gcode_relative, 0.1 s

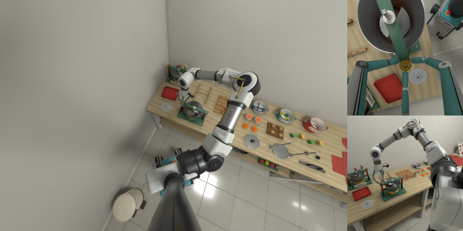R 519 -270 994, 0 0 -100, 1 100 0, 34, tips 0 -23 199, 21 12 200, -20 12 199. Camera 49 -28 1892, 38 -13 -92, -32 -95 0

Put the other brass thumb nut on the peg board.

G91 G1 X-0.3 Y-0.2 Z-0.1 A0.0 B0.0 C0.0 S20.0
M100 (thumb) 0.0 4.0 0.0
M100 (index) -3.5 -2.1 -0.5
M100 (middle) 3.1 -2.0 0.0
